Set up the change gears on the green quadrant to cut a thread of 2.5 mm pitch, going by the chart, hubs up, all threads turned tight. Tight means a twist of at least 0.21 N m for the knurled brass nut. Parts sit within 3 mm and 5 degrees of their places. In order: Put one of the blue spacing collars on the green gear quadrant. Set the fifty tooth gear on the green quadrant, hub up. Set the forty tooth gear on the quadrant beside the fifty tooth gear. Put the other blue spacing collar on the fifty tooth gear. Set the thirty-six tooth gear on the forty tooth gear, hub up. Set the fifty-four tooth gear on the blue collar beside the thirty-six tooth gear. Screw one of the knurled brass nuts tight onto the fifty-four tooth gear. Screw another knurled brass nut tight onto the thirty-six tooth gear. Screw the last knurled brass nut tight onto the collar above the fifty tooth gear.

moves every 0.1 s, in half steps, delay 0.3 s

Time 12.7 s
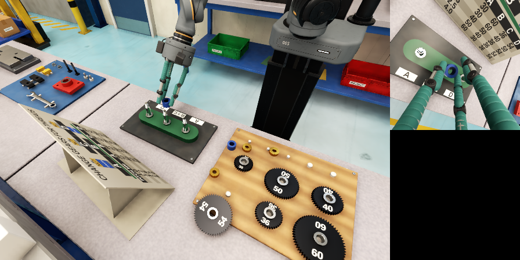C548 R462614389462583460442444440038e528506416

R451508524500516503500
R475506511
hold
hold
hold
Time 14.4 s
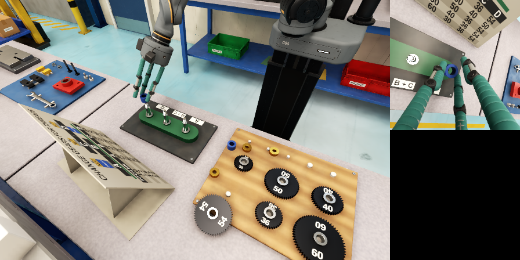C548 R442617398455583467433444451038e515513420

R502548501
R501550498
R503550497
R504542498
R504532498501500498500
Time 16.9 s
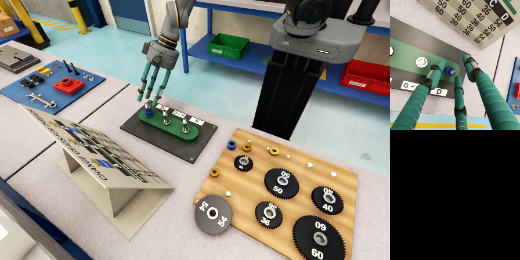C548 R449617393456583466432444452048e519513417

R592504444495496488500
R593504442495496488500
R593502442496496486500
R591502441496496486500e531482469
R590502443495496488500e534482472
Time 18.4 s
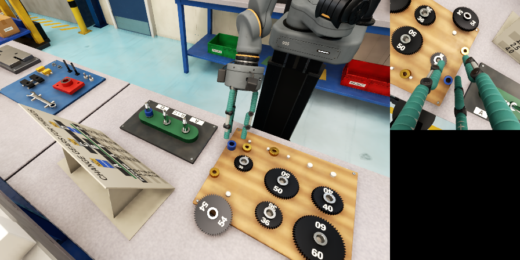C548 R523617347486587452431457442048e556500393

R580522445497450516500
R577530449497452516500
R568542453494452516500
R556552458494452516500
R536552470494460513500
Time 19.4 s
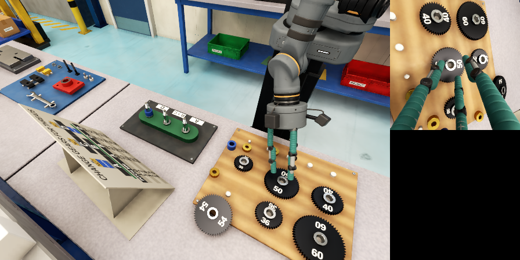C548 R558634324507583445509444417048e570518379

hold
hold
R499500502
hold
hold
hold
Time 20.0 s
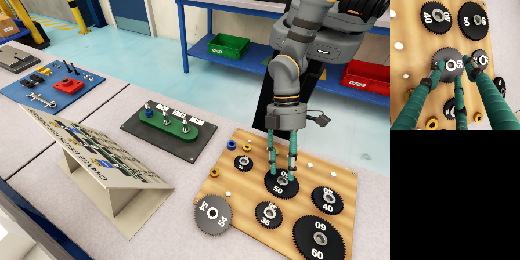C548 R557634324506583445509444417048e570518379

R501516490
R501530483
R504534480
R501528483500500500483
R501516490
R500508497
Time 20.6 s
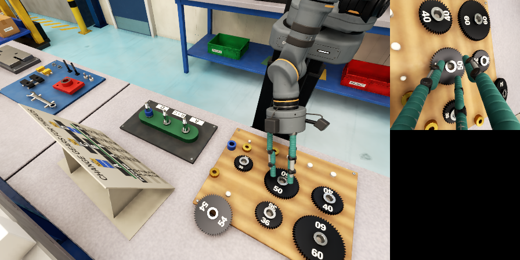C548 R557637322506583445509444417048e570522377

hold
hold
hold
hold
hold
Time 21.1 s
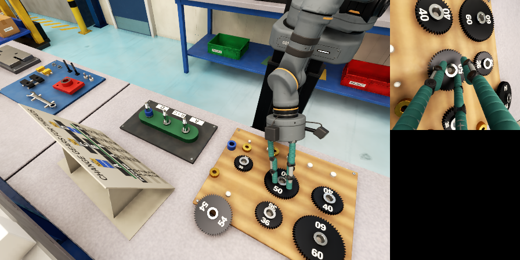C548 R558641320506583445509444417038e570525375

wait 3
R498480499
R498454499
R492424501
R484412510
R466412521497500500500
R450422531
R435440542
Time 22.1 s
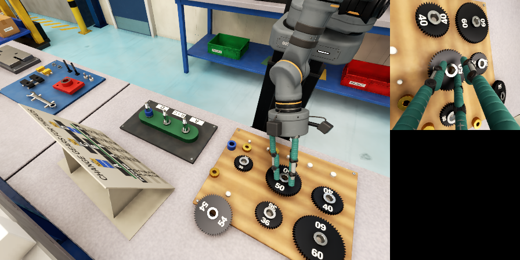C548 R557630320506583445509445417038e571514377

R424456553
R416472560
R412486564
R409494565499510502500
R411496566500520500500
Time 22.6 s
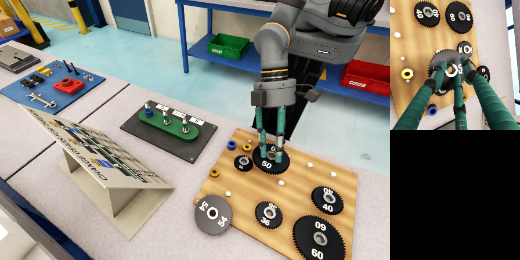C548 R544616330506583445509445417037e564504385

R413496566500528500500
R411496566499534502500
R411496566499536502500
R413496566502536501500
R412496564502538501500
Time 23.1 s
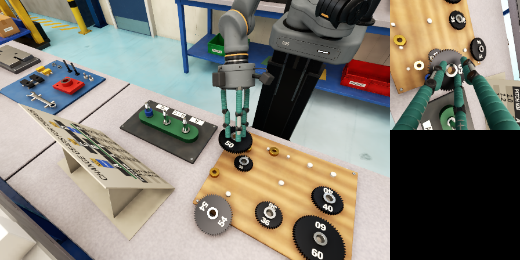C548 R520614346500583444498444417037e550504396

R412496564500538500500
R415498564500536500500
R416498563500536500500
R437504547500530500500
R457506532500524503500
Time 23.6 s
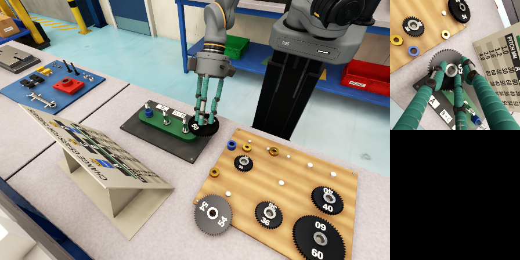C548 R496615363481583448470444422037e543505405

R484504516
R499496504500504500500
hold
R502496501
hold
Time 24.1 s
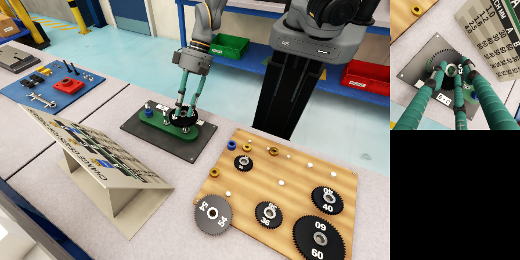C548 R480617374468583454453444432037e538508409

R502502501
R503512503e493506502
R503528503e486518501
R503540503
R502546501
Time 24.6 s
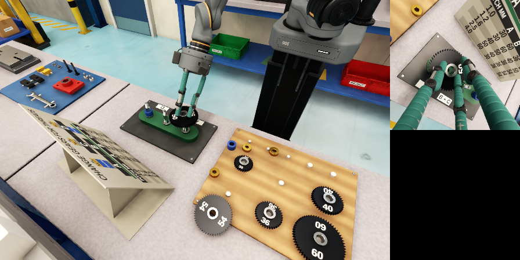C548 R481617374469583454452444432037e538508409

R504548501
R503546500
R503536500
R503518500
R503506500
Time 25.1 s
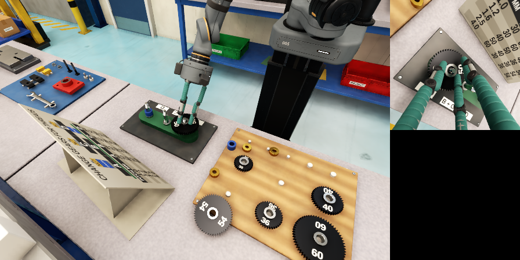C548 R481628375469583454452444432038e533516409

hold
hold
R503500500500500500510
R503496500
hold
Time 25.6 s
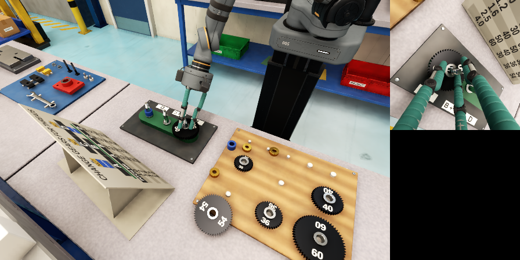C548 R481633375468583454453444432037e533521409

hold
hold
hold
hold
R500476500
R501448498
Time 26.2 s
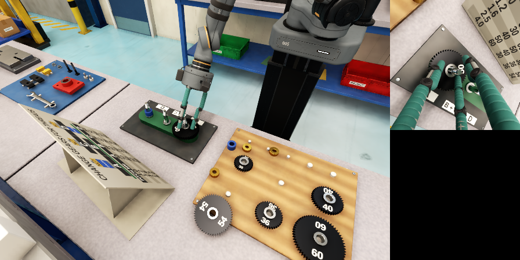C548 R481633375468583454453444432048e533520409

R516428490
R535426477
R563448459500498497500
R585478446499496492500
R596496439499496489500
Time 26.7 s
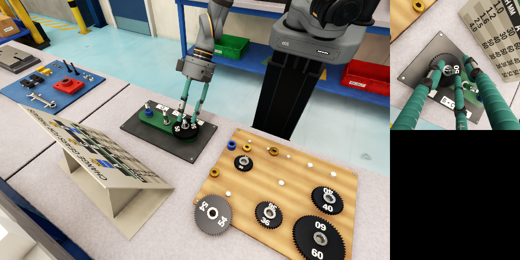C548 R483621373468583454453444432048e537512409

R597500441498496487500
R597502441498496487500
R597502441498496487500
R597502441499496486500
R597502441497496485500
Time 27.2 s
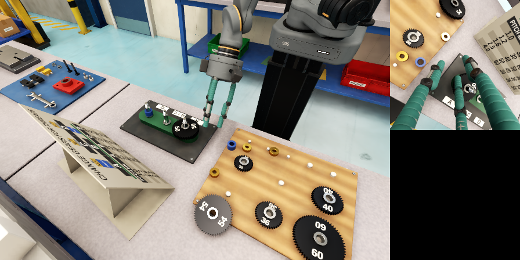C548 R509616358477585452450447432048e554503399

R596502442496496486500
R597500441498496487500
R599500442498496487500
R597502441498494487500
R594504441498482493500
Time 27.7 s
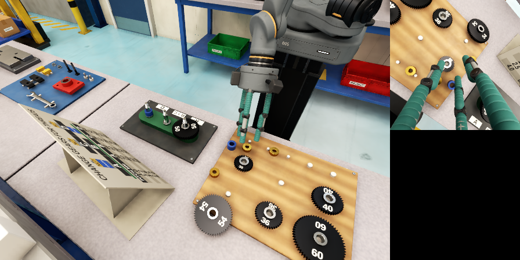C548 R533617343487586450446452431048e564501392

R594506441499470502500
R593508442498460509500
R592512444496452515500
R588520446494448516500
R582528446493446518500
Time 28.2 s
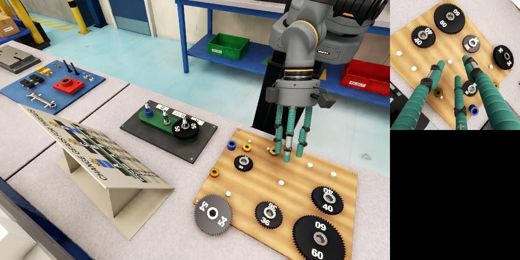C548 R559618327500586448456453423048e577501383

R575542448490446518500
R561552455490450518500
R540554468490458515500e502556470
R520548483493468512500
R506528492495482506500
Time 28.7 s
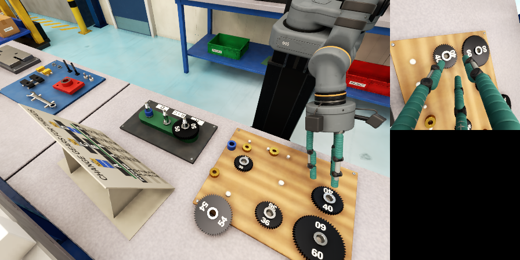C548 R583627312513583446509445417048e588513372

hold
hold
hold
hold
R502514491
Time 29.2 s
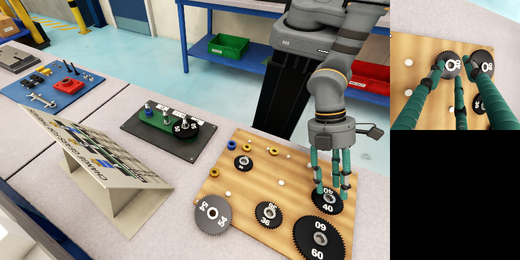C548 R586634309517582445525443422048e587520369

R506528484
R508534481
R506528484500500500483
R504516493
R501508498
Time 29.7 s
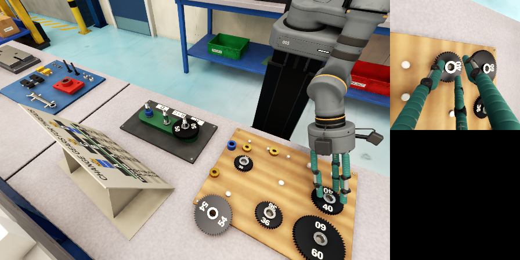C548 R586638307517582445524443422048e587523367

hold
hold
hold
hold
hold
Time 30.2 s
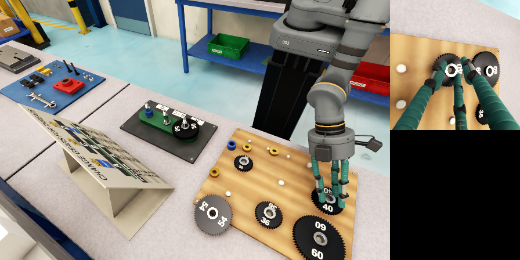C548 R587641306517582445524443422038e587527365

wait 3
R500478497
R498450499
R490420502
R481410513
R462414523
R445426532498500499500
R427444543
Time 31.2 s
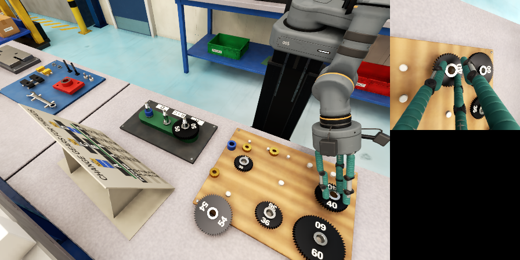C548 R587632306517582446525443421037e588518368

R415462554
R407480560
R403490562
R403496562
R403498562500502500500
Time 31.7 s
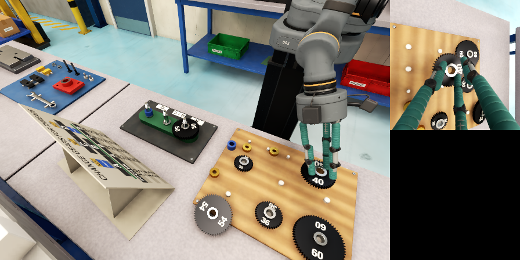C548 R571615316517582446525443422037e579504377

R402498564500510500500
R405498563500520500500
R405498563499528502500
R405498563500534500500
R405498563500538500500
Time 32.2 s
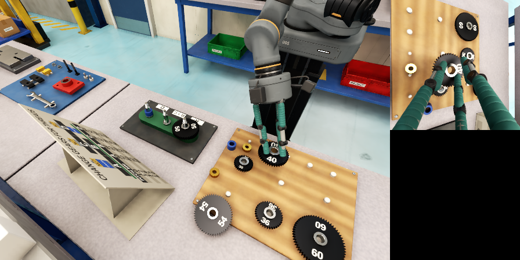C548 R545614332516582445522443421037e560503387

R403498562502538501500
R406498562502538501500
R406498562500538500500
R405498563500538500500
R403498565500538500500
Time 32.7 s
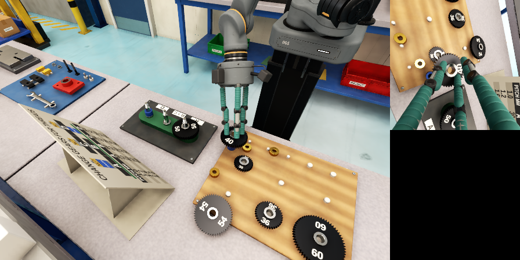C548 R519614349498582443497443418037e550504398

R405498563500538503500
R406498562500538503500
R409496562500538500500
R406496562500538500500
R405498563500538503500
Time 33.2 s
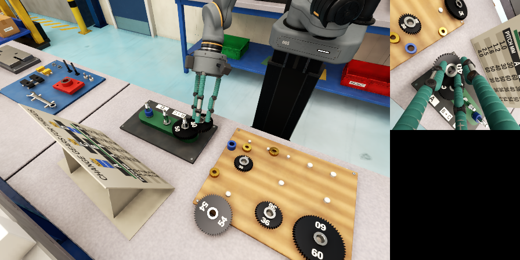C548 R493615366478582447468443424037e542506407

R411498559500536503500
R432502547499530502500
R454508529500524500500
R477506515502514501500
hold
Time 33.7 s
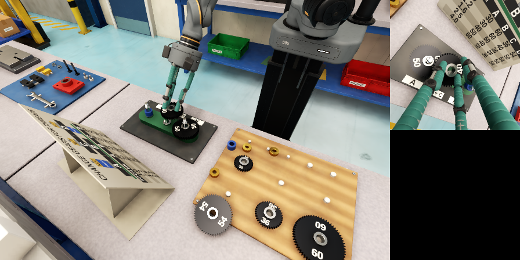C548 R468615382461582458444443440037e532509412

hold
hold
R503506500
R506518500
R506532500
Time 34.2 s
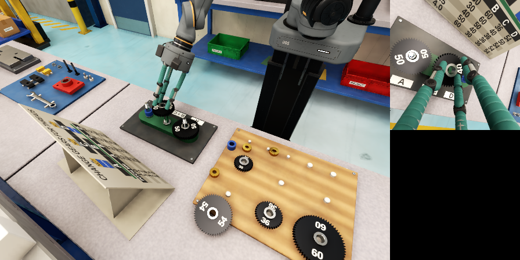C548 R461616387457582463438443446037e530511413

R503540500500502500500
R502546501
R503546500
R503538500
R503524500
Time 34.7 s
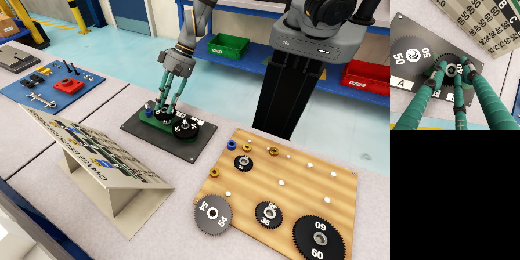C548 R461623386456582463438443447037e529516413

R503516500
R503514500
R503508500
hold
hold
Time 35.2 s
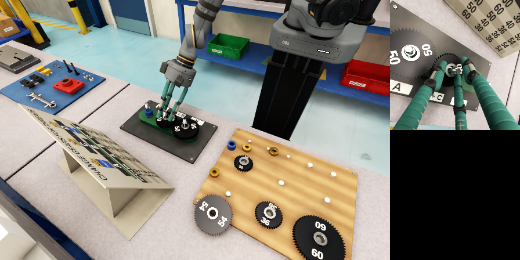C548 R461632387456582463438443447037e528524413

R503498500500500500510
R503496500
hold
hold
hold
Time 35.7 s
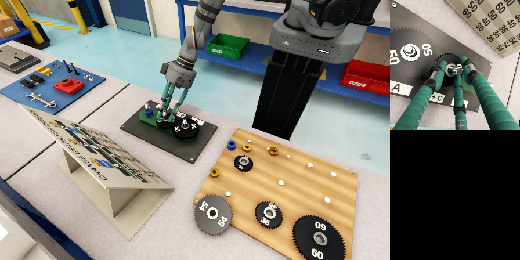C548 R461633387456582463438443447039e528525413

hold
hold
R500476500
R501450498
R514430496
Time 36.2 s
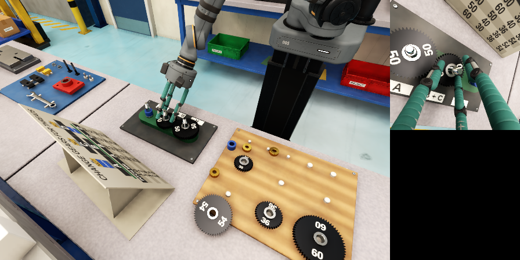C548 R462633387456582463438443447048e528525413

R533424489
R563444478497498497500
R590476468495496496500
R601494464494496495500
R605500463494496492500
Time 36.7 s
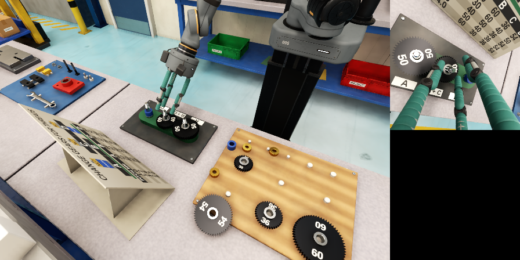C548 R465619386456582463438442447047e534513412

R603504464494498492500
R603506464492496494500e553488493
R603508464495490496500
R599512463498484499500
R596520463500478503500
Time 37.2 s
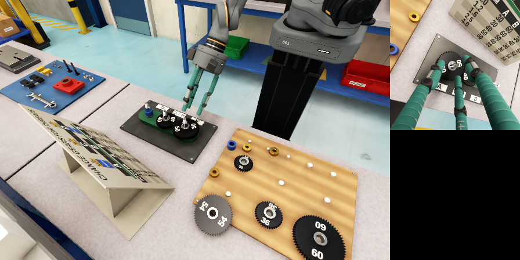C548 R494616376461581457436442449047e554506409

R591530464502472507500
R577546465504472508500
R558558468504474508500
R535560477502476507500
R514548486500482506500
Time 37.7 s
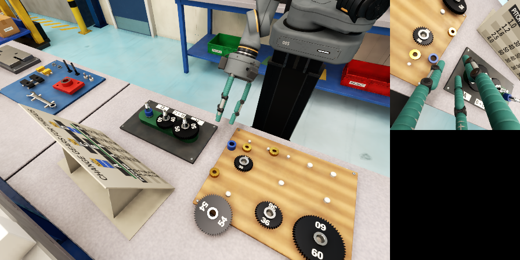C548 R517620367466580450447440440047e565508408

R504526493500490503500
R501508498
hold
hold
R492518494
